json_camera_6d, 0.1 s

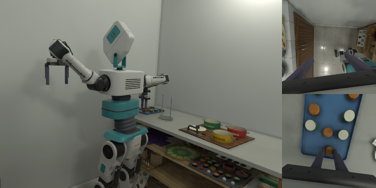R 30 168 2193, -6 99 15, 70 15 -70, 35. L -576 -78 1403, -6 99 15, 60 -9 80, 128. Base. Camera 527, 6 -99 -15
{"right": {"position": [0.030, 0.168, 2.193], "rotation": [0.708, -0.067, 0.703, 0.704, 0.146, -0.695], "gripper": 0.035}, "left": {"position": [-0.576, -0.078, 1.403], "rotation": [-0.798, -0.135, 0.587, 0.600, -0.086, 0.796], "gripper": 0.128}, "base": [0.000, 0.000, 0.000]}

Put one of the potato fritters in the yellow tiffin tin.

{"right": {"position": [0.031, 0.146, 2.189], "rotation": [0.708, -0.067, 0.703, 0.704, 0.147, -0.695], "gripper": 0.034}, "left": {"position": [-0.576, -0.078, 1.403], "rotation": [-0.798, -0.135, 0.587, 0.600, -0.086, 0.796], "gripper": 0.128}, "base": [0.000, 0.000, 0.000]}
